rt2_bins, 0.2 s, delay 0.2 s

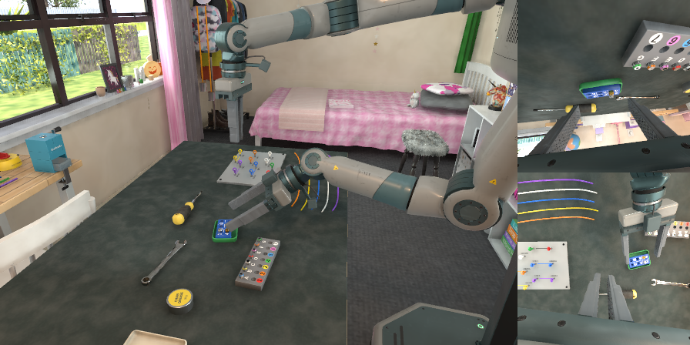R 731 20 231, 0 0 -100, 7 100 0, 14. L 698 152 59, 79 25 -56, -31 95 0, 96. Camera 385 883 552, 28 -86 -42, -95 -30 -1

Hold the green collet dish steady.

0 128 128 128 128 128 128 227 120 126 147 128 128 128 32
